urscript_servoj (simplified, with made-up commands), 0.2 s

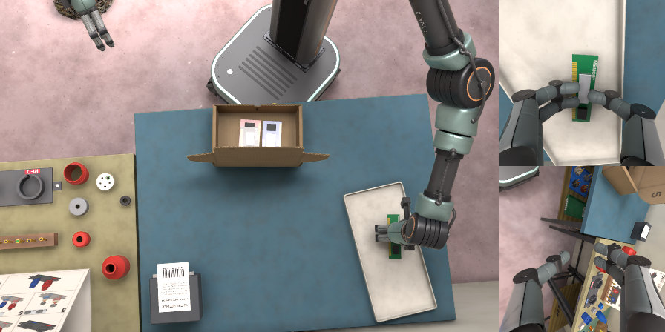R joints 2 22 112 54 -89 -51, 470 -195 1033, 26 55 -79, 33 72 61, 36, tips 0 -27 146, 12 26 146, -12 25 146. L joints -1 53 56 59 -69 -78, 345 656 871, 2 0 -100, -65 76 -1, 9, tips 0 16 129, 12 -10 131, -12 -10 131. Torso joints 872. Base. Camera 604 388 2161, -11 -10 -99, -66 75 0
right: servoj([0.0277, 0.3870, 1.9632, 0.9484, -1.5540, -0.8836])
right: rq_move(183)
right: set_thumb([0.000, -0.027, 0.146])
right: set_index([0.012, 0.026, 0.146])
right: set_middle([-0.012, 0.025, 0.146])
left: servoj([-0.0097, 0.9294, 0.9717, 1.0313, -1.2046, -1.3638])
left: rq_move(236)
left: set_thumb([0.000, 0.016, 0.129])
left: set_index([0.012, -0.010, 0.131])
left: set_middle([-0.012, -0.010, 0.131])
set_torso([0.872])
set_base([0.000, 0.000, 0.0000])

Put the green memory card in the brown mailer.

right: servoj([0.0317, 0.3825, 1.9617, 0.9444, -1.5583, -0.8835])
right: rq_move(182)
right: set_thumb([0.000, -0.028, 0.145])
right: set_index([0.012, 0.025, 0.146])
right: set_middle([-0.012, 0.026, 0.146])
left: servoj([-0.0006, 0.9188, 0.9561, 1.0245, -1.2028, -1.3731])
left: rq_move(255)
left: set_thumb([0.000, 0.011, 0.127])
left: set_index([0.012, -0.008, 0.129])
left: set_middle([-0.012, -0.007, 0.130])
set_base([0.000, 0.000, -0.0003])
